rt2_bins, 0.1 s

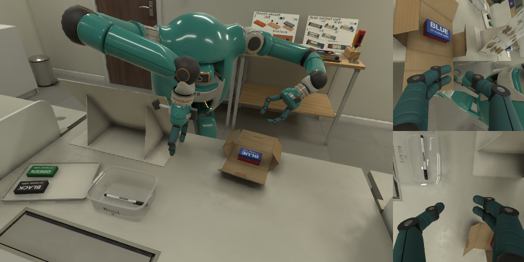R 476 -217 911, -6 -11 -99, -86 50 -1, 54, tips 0 -36 146, 12 35 147, -12 35 147. L 349 198 877, -7 -79 -61, -56 -48 68, 26, tips 0 22 146, 12 -21 146, -12 -21 146. Base. Camera 1037 -358 1345, -78 29 -56, 32 95 4

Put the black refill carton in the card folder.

0 126 109 128 127 128 132 145 128 128 128 128 128 128 128 128 128 128 128 128 128 128 128 202 128 128 128 128 128 128 128 128 128 128 128 128
